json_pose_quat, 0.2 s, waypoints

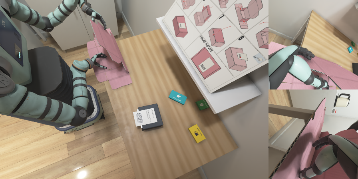R 423 17 753, 76 -16 -63, 25 97 6, 71, tips 11 -3 104, 18 81 105, 3 81 105. L 469 179 905, -6 -97 -24, -73 -12 67, 70, tips 13 1 104, 18 -80 106, 4 -82 105. Base. Camera 418 -537 1506, 15 36 -92, 93 -36 1
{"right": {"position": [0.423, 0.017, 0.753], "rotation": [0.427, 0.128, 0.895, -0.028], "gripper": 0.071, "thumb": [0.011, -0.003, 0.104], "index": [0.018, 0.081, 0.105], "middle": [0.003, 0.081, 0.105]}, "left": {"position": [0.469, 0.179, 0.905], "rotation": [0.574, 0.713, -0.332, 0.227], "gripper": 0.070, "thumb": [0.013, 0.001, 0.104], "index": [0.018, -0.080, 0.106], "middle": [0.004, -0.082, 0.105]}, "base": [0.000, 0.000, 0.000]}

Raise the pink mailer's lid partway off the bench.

{"right": {"position": [0.422, 0.016, 0.745], "rotation": [0.420, 0.127, 0.898, -0.032], "gripper": 0.056, "thumb": [0.027, 0.001, 0.105], "index": [0.026, 0.079, 0.105]}, "left": {"position": [0.455, 0.180, 0.899], "rotation": [0.571, 0.715, -0.342, 0.214], "gripper": 0.069, "thumb": [0.013, 0.001, 0.105], "middle": [0.003, -0.078, 0.105]}, "base": [0.000, 0.001, 0.000]}
